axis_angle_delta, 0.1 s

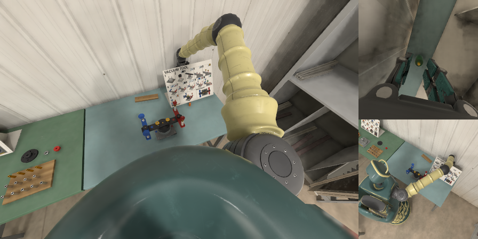R 890 -565 83, 3 -1 -100, -99 16 -3, 37. Base. Head -33 57. Camera 110 -39 809, 46 -30 -84, -54 -84 0

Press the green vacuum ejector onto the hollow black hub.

position: 0.0 0.1 -0.7
base: 0.0 0.0 0.0
head: 0.1 0.0
